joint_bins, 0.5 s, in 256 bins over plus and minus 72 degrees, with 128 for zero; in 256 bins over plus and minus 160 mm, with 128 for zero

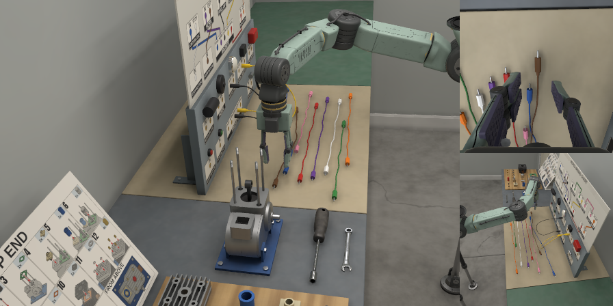R joints 5 105 -94 77 106 -89 -17, 722 336 79, -1 1 -100, 100 -3 -1, 44. Torso joints 610. Base. Camera 513 1501 812, 24 -82 -52, -97 -23 -8

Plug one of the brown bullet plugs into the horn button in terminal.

126 128 127 126 128 127 127 94 128 128 128 128
